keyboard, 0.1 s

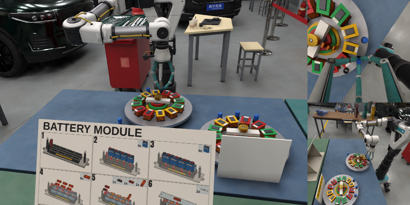R 20 516 1048, -2 100 0, 17 0 99, 11, tips 0 -11 198, 11 5 199, -11 7 199. Base. Camera 573, -2 49 87, 100 4 0

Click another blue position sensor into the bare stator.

> x5 thumb 0 -6 1 index 8 4 2 middle -8 4 2
